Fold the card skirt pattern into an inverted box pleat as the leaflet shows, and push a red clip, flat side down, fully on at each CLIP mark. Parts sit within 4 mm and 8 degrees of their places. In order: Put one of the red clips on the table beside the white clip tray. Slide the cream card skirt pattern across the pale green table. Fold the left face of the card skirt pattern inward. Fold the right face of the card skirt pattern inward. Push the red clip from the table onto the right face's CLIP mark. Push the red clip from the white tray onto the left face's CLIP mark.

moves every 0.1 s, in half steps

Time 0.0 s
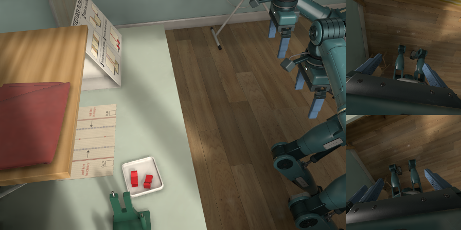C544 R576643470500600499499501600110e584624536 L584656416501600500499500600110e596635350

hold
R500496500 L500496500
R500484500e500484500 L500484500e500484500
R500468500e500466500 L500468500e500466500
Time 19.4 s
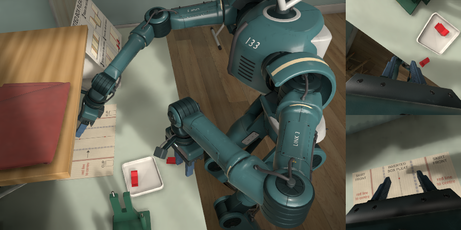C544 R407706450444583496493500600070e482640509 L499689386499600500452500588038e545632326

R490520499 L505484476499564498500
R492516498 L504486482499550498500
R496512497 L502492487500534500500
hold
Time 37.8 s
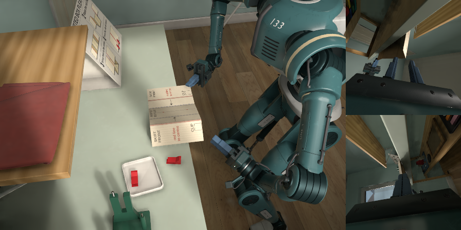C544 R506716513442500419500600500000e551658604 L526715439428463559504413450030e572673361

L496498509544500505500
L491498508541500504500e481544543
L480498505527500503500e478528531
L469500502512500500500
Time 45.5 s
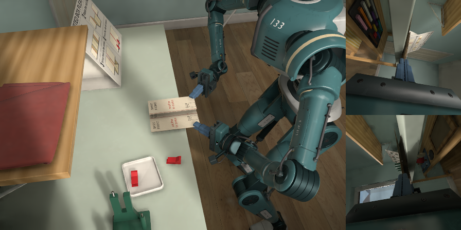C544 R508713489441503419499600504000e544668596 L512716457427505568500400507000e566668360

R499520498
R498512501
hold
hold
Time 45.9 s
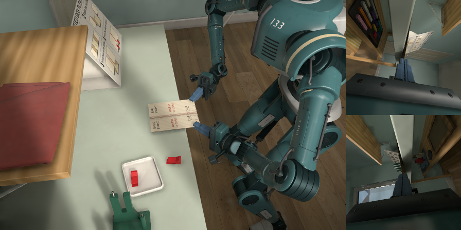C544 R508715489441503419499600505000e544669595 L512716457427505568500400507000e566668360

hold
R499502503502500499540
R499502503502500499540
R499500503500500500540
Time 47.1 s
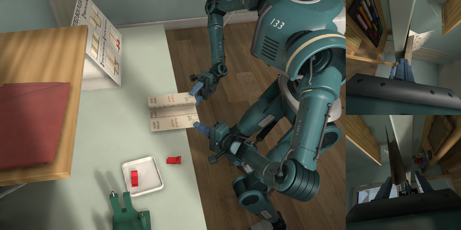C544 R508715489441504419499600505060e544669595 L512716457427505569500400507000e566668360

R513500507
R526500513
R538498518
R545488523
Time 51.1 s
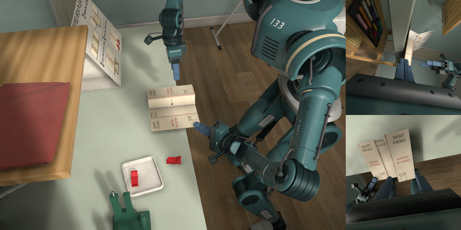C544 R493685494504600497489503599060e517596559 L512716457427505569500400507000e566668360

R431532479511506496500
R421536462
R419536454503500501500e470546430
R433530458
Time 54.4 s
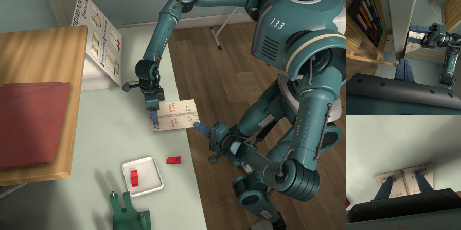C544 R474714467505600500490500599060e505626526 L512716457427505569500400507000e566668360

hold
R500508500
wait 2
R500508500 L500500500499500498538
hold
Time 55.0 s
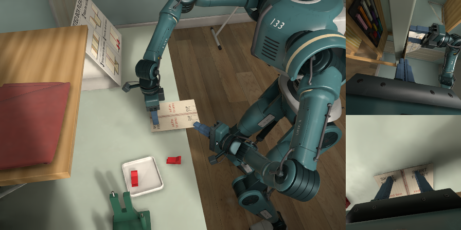C544 R474714467505600500490501599060e505626526 L512716457427505568499400506004e566668360

hold
hold
hold
hold
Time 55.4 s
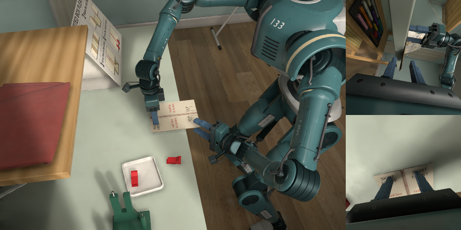C544 R474714467505600500490501600060e505626526 L512716457427505568499400507038e566668360

hold
hold
L503502498
L513502495
L528500493
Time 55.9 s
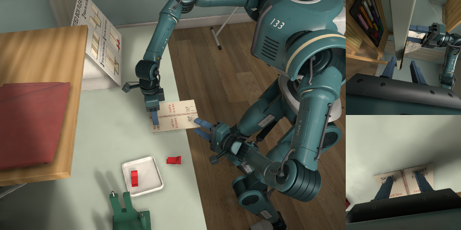C544 R474714467505600500490501600060e505626526 L513716456427506568499400507038e567668360

L542498490
L552488487
L558466485e533474477
L553454484496504500500
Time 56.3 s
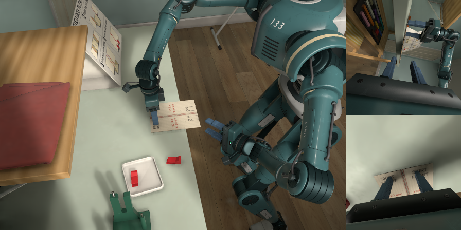C544 R474714467505600500490501600060e505626526 L524713453427506569499400507038e573665356

L535460480487510498500
R497506499 L516472480478518494500
R488506500 L504482479473522492500
R478506498 L496488477469524494500
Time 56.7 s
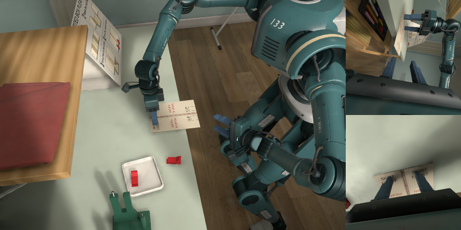C544 R473714467505600500490501600060e505627525 L529706449436519574497402522038e581652349

R474506499 L491492475467524494500
R477506499 L489492476468522495500
R482506501 L491494480471518498500
R484506500 L491494484476516498500
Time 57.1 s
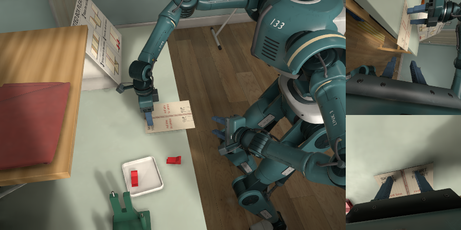C544 R469714467505600500490501600060e505629523 L527705443449539577499411545038e588642347

R484506500 L491494484476514498500
R481506499 L485494477469516499500
R478506498 L480494472464516497500e509494500
L476494470461516497500
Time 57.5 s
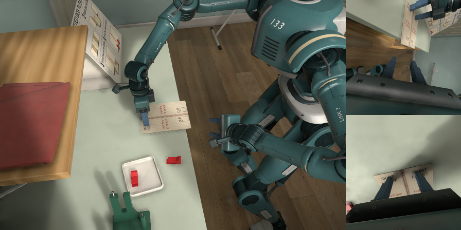C544 R465714466505600500490501600060e506632521 L524703439458556572504423563038e590640346

L477496467459516496500
R498506501 L472492467460516498500
L472494467461514497500
L471494468463510496500
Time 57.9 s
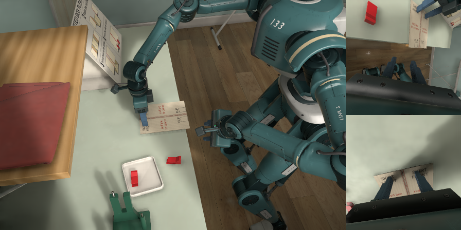C544 R464714466505600500490501600060e506632521 L518701431467576556511444582038e585640347

L469494469464508493500
L469494469464508493500
L468494468464506493500
L468494468466504492500
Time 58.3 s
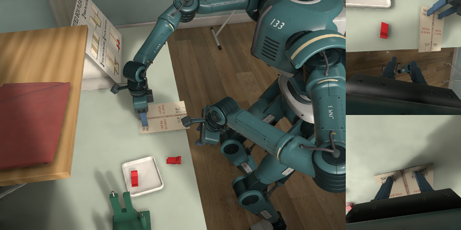C544 R464714466505600500490501600060e506632521 L511700425474590535514467593038e574640349

L467492470467502491500
L467492470466498489500
L467494470468496488500
L464504472471496489500
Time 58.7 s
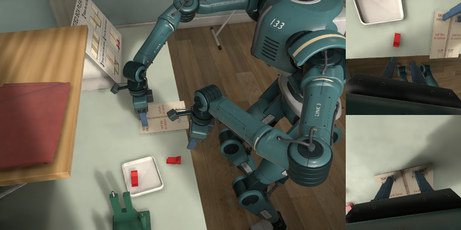C544 R464714466505600500490501600060e506632521 L504698418481597513512489599038e562639353

L461516476476496490500
L466530485e465504520
L475538493e480506514
L487526498498500501500
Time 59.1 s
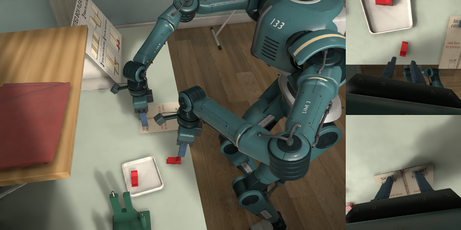C544 R464714466505600500490501600060e506632521 L498703415485599502510500600038e554640357

hold
hold
hold
R501508502 L497510499
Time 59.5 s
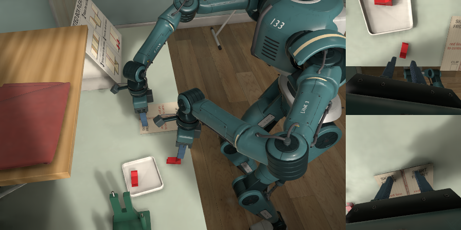C544 R464714466505600500490501600060e506632521 L497704415485599501510500600038e554640357

L493524499
R501510502 L493536499
L490542499
L493536499
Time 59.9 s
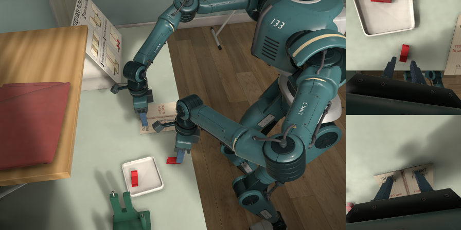C544 R464714466505600500490501600060e506632521 L496711415485599501510500600038e553643358

L496526500
L496516500
L496512500
hold
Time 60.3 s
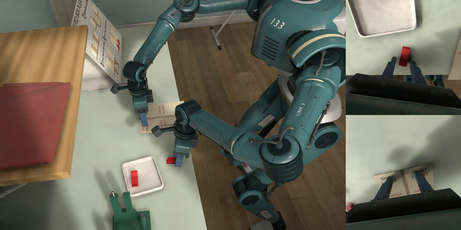C544 R464714466505600500490501600060e506632521 L495715415485599501510500600038e552645359

hold
hold
L500500500500500500462
hold
hold
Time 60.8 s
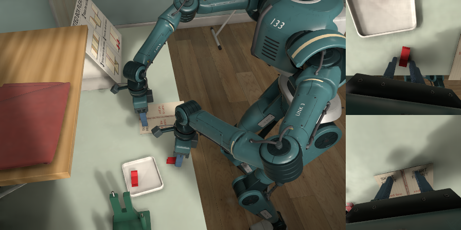C544 R464714466505600500490501600060e506632521 L495715415485599501510500600030e552645359

hold
hold
hold
L500496500
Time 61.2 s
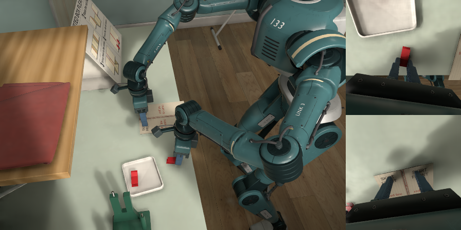C544 R464714466505600500490501600060e506632521 L495715415485599501510500600019e552645359

L500484500
L501470506
L504458516
L513462539500498500500
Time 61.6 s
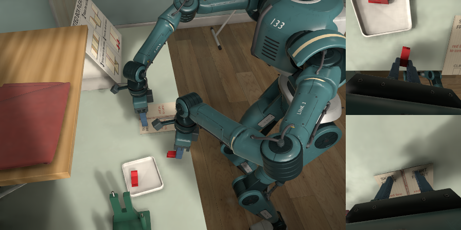C544 R464714466505600500490501600060e506632521 L496708417485599501509500600019e552643359

L526482570501494497500
L532498594499490498500
L535504599500490500500
L535506599500492500500
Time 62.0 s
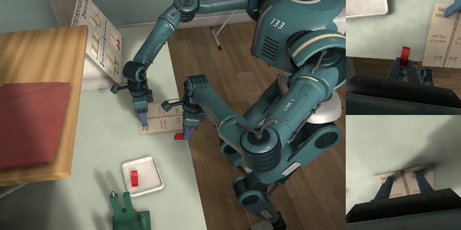C544 R464714466505600500490501600060e506632521 L503707437485599500503500600019e542645366

L535506599502492499500e441516563
L535504599502492499500e440510573
L534504598500492500500e444516580
L534504598500490500500
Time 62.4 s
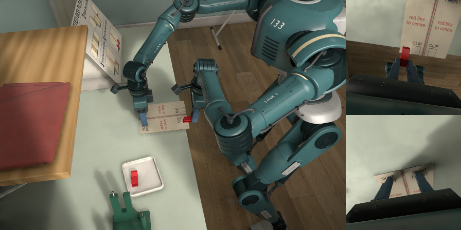C544 R464714466505600500490501600060e506632521 L511708459485599499496500600019e530648382

L535504599502490499500
L528508590500492500500
L519518574500494500500
L508524551502496499500
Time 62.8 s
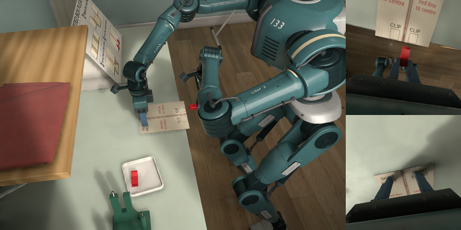C544 R464714466505600500490501600060e506632521 L517710477485599498491500600019e522653401

L498524522
L495516503
L495508498500500500500
L497502499
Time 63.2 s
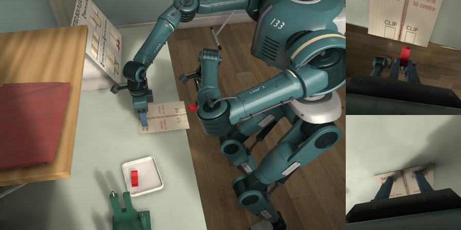C544 R464714466505600500490501600060e506632521 L516713478485599499490500600019e522655403

hold
hold
L495504503
L490508506
L491512505
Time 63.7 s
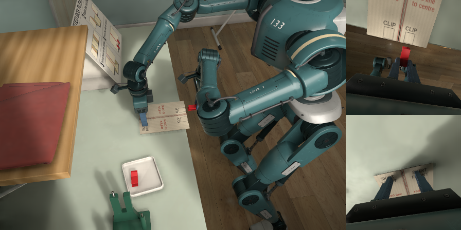C544 R464714466505600500490501600060e506632521 L515714479485599498490500600019e521655404

L494512501501498502500
L493508499
L490504499500500500500
L488500500
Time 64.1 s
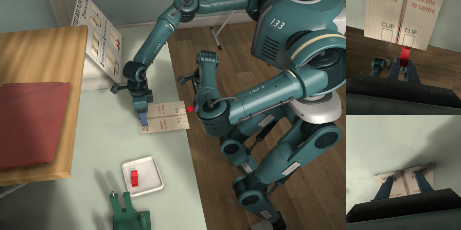C544 R464714466505600500490501600060e506632521 L514716479485599499490500599019e522656404

L488500500
L490500499
L493500499
L495496498
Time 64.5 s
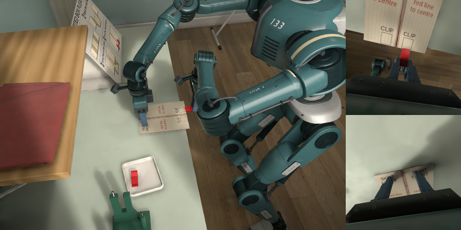C544 R464714466505600500490501600060e506632521 L512716479485599499490500599019e521655404

L497494499
L497494499
L498494501
L496496500
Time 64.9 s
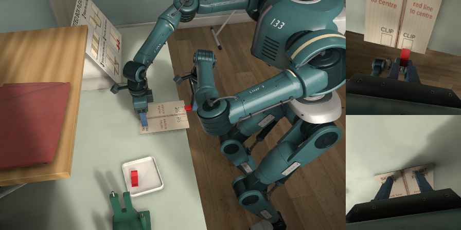C544 R464714466504600500490501600060e506632521 L511714479485599498490500599019e521654404

L493498499
L490500499
L486500499
L486500499
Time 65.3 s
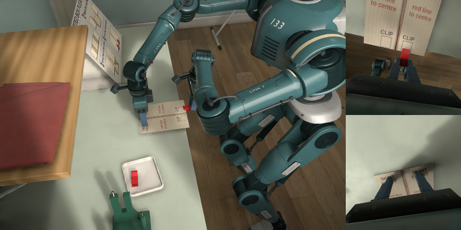C544 R464714466504600500490501600060e506632521 L509714479485599499490500599019e521654404

L486500499
L486502499
L487502498
L490502499
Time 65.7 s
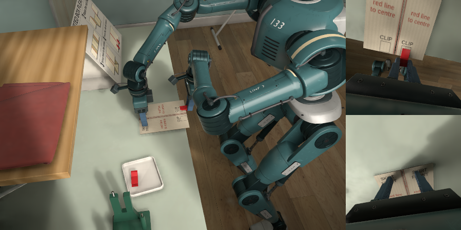C544 R464714466505600500490501600060e506632521 L507714478485599498490500599019e521654404

L493502499
L494502501
L496500500
L496500500
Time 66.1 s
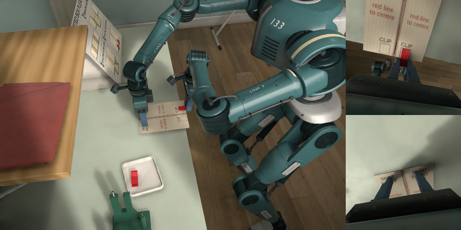C544 R464714466504600500490501600060e506632521 L506715478485599498490500599019e521654404

L497500499
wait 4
L497502499
hold
hold
hold
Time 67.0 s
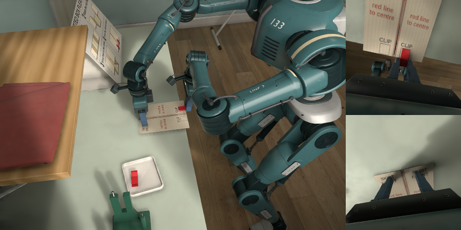C544 R464714466504600500490501600060e506632521 L505715478485599499490500599019e521654404

L497500499500500500515
L497500499500500500511
hold
hold
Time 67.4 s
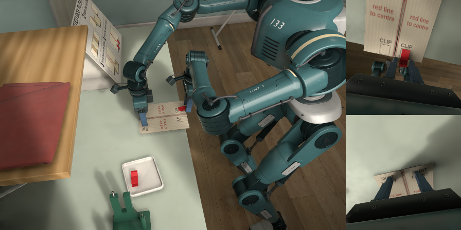C544 R464714466504600500490501600060e506632521 L505715478485599499490500599030e521654404

L503496501
L507486501
L511472499
L515458494
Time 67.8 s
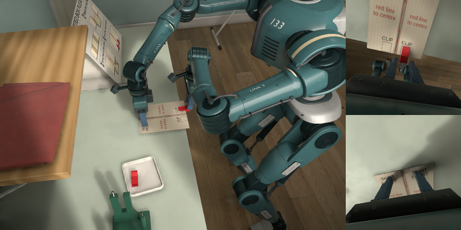C544 R464714466504600500490501600060e506632521 L507710478485599499490500599030e521652404

L516460471502490503500
L511472434505472509500
L503484407508458509500
L496492399509454508500
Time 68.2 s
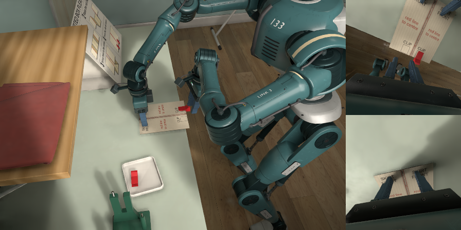C544 R464714466504600500490501600060e506632521 L509704463479598499468494595030e525649391

L489496398509454508500
L479496397508452507500
L467496401508452502500
L452498407508450498500
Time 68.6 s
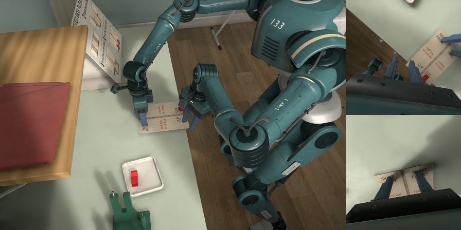C544 R464714466504600500490501600060e506632521 L503703441476597497437487577030e537648372

L440500414506450494500
L431498422503452494500
L427498427503452494500
L422498427502452492500
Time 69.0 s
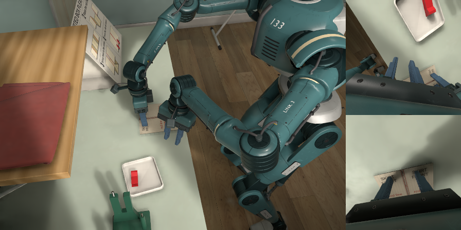C544 R464714466504600500490501600060e506632521 L488703424483598493413489548030e542647367

L420500431501452490500
L418500436500452491500
L415502438498452492500
L411502440496454493500
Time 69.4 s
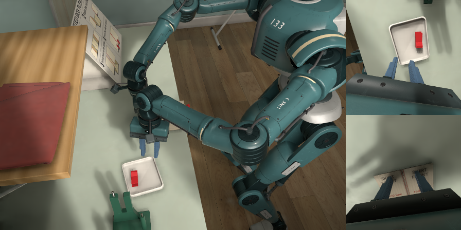C544 R464714466504600500490501600060e506632521 L471704410494599488401496514030e537646372

L421502450496458493500
L440502463496468493500
L461502476496480497500
L482500489497492499500
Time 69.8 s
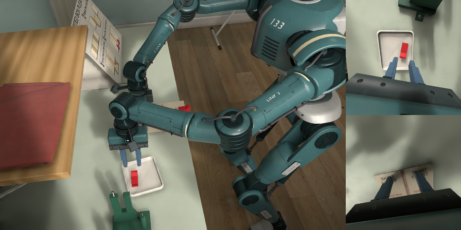C544 R464714466504600500490501600060e506632521 L460704403501599486400500493030e529645382

hold
hold
hold
L501512497
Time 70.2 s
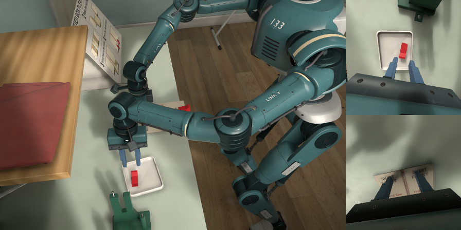C544 R464714466504600500490501600060e506632521 L460704403501599485400500493030e529645382

L503524496500498500500
L504538495
L503542494500498500500
L503538494500498500500
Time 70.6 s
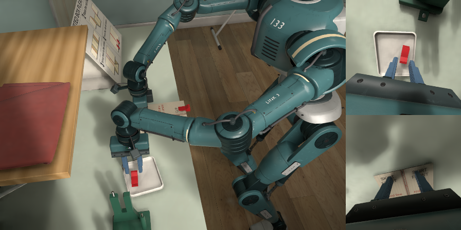C544 R464714466504600500490501600060e506632521 L461712401502599485400500492030e529648382

L501526497
L499518498
L497512499
L498506501
